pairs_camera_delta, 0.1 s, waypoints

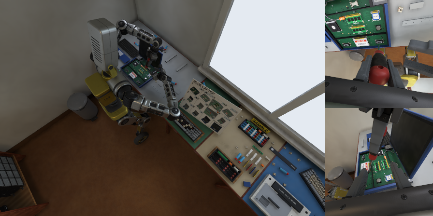R -84 -323 1311, -56 -51 66, 79 -56 24, 51. L -121 -387 1313, -40 51 76, 32 86 -40, 31. Base. Camera 1268, -2 -41 -91

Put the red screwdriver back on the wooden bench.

R: position x=+0 y=+1 z=+0 | L: position x=-5 y=+3 z=+3 rotation rx=-2.7 ry=-13.1 rz=-20.4 grip=-9 | base forward=+0 left=+0 turn_left=+0.0
